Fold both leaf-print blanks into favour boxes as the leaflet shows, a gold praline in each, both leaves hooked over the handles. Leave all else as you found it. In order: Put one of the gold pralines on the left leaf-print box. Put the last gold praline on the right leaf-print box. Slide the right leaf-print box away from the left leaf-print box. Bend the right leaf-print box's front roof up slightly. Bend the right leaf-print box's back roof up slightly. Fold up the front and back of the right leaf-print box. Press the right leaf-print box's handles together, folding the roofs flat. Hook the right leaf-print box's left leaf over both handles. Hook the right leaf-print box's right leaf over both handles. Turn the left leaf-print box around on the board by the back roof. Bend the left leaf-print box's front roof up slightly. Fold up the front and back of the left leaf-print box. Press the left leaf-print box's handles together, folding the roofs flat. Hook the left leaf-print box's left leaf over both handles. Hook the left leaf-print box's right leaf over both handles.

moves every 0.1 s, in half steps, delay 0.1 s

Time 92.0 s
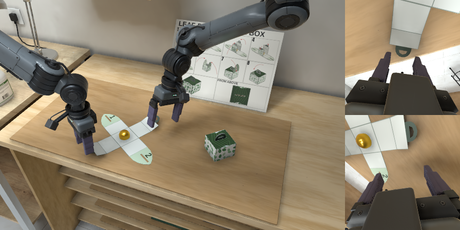C539 R487665442477596482576529558094e568564430 L426671417497600498561500421052e361557424

R467518567496500505500 L486522490518500476500
R475534549497500503500 L490538493514500481500
R488528528 L495530494508500488500
R496512513 L499514498
R499504504
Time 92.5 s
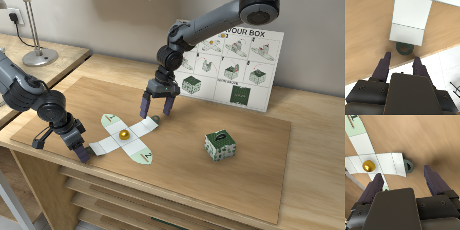C539 R480670457473594479575534557094e553564439 L423677415514599510561500420052e359554423

hold
hold
hold
R489514488 L512508508
R477526479499500502500 L524514516
R471516477 L526510516
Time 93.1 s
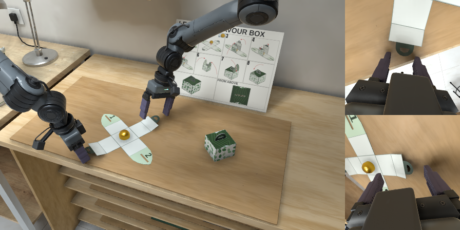C539 R478673455473594479575534557094e550566437 L425678416514598510561500421052e361556423

R478498483 L519500514502500501500
R481482486 L511492512503500497500e500502508
R485472487501500498500e509494505 L507488504504500493500e493496508
R481464486504500493500 L507484506507500490500
R474458482507500490500 L508476507510500486500
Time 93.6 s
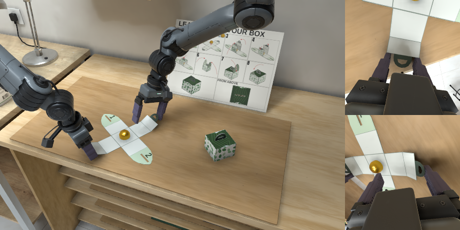C539 R473669451474594480575533557094e550566437 L429677419517598513561500421052e361556424

R468458476506500493500 L512472508517500480500
R466458475 L519470512521500473500
R466462473498500501500 L524468516521500471500
R466466475494500505500 L525468522523500471500
R466472475493498508500 L527472523524500470500
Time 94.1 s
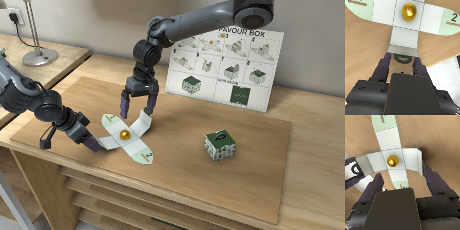C539 R464658444476596483576529558094e548567436 L434669423538588529561500421052e359554422

R466478475493498508500 L529478521521500471500
R468482476494500507500 L529482521518500474500
R470486476494502507500 L528486519518500476500
R473492477496500505500 L524492518514500481500
R477498480500500500500 L521496515511500485500
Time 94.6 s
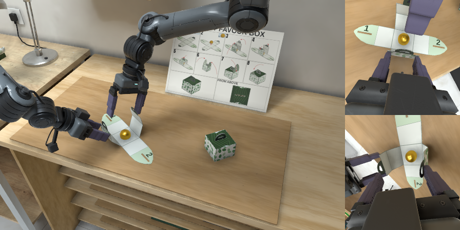C539 R455653437470593477574538556094e545568434 L441663428558569544561500420052e362556420

R486506492510500488500e473500506 L512498510507500492500
R496514499517500478500 L503498503
R501516504520500475500
R503516503518500474500
R503514503518500474500
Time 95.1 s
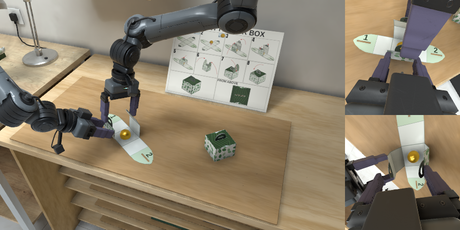C539 R453656436485598489578518559094e535569435 L443663430561564546561500420052e363557419

R503512503518500476500
R501508502513500485500
hold
R502500501501500498500
hold
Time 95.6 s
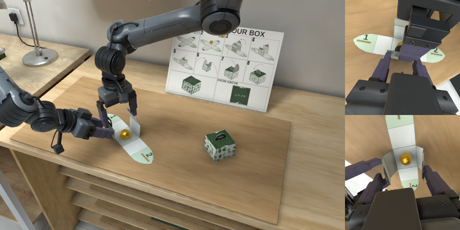C539 R454658436499600500580501560094e528569435 L443663430561564546561500420052e363557419

hold
hold
R500502500500500500486 L472502481496500507500
R502502501500500500472 L446502463492504514500
R504500501 L442500470490510518500
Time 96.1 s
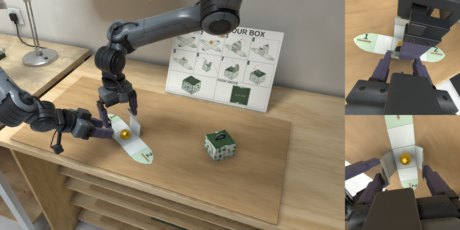C539 R454658436500600500580500560094e528569435 L439663427559568544560500420052e360554419

R507500506500500500490 L455498491495516517500
R510502509500500500490 L465498504497520516500
R507502506500500500490 L470496510497520516500
R505500504500500500490 L474496515497522516500
R505500504500500500490 L476496516497522516500
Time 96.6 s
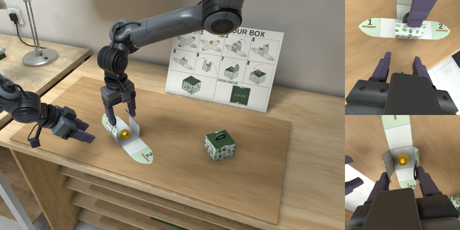C539 R455658438500600500580500560066e529569435 L429662425554578533548505412052e354549426

R503502503500500500490 L476496516498522514500e483478549
L476496516498522514500e486478548
L476496518498522514500e486476540
R501502498500500500490 L476496516498522514500
R501502498500500500490
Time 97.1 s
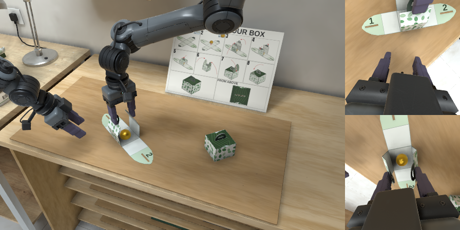C539 R456659438499600500580501560050e530568435 L422661430547586519525508404052e348541440

R500500500500500500490 L497498503499504502500
R500500500500500500490
R499500502500500500490
R500500500500500500490
R501500498500500500490
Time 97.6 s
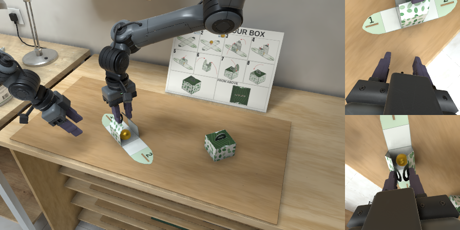C539 R456659438499600500580501560026e530568435 L420661431546587517521508403052e348540441

R500500500500500500490
R500500500500500500490
R500500500500500500492
R500500500500500500495
hold
